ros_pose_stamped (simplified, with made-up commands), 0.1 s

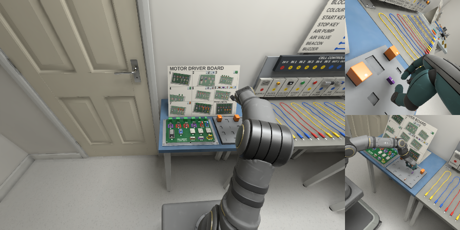R 483 -279 64, 0 0 -100, 12 -99 0, 6, tips 15 26 90, 15 53 91, 6 37 62. Base. Camera 23 153 550, 74 -5 -67, -6 -100 0
pose: {position: {x: 0.4833, y: -0.2792, z: 0.0639}, orientation: {x: 0.998, y: 0.059, z: 0.001, w: 0.002}}
gripper: {position: 0.0065}
thumb: {thumb_x: 0.0145, thumb_y: 0.0258, thumb_z: 0.0899}
index: {index_x: 0.0147, index_y: 0.0533, index_z: 0.0914}
middle: {middle_x: 0.0056, middle_y: 0.0366, middle_z: 0.0617}
base: {forward: 0.0000, left: 0.0000, turn_left: 0.000}

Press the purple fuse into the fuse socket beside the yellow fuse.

pose: {position: {x: 0.4880, y: -0.2984, z: 0.0527}, orientation: {x: 1.000, y: -0.015, z: 0.001, w: 0.003}}
thumb: {thumb_x: 0.0144, thumb_y: 0.0258, thumb_z: 0.0899}
index: {index_x: 0.0146, index_y: 0.0531, index_z: 0.0913}
middle: {middle_x: 0.0056, middle_y: 0.0367, middle_z: 0.0619}
base: {forward: 0.0001, left: 0.0001, turn_left: 0.000}
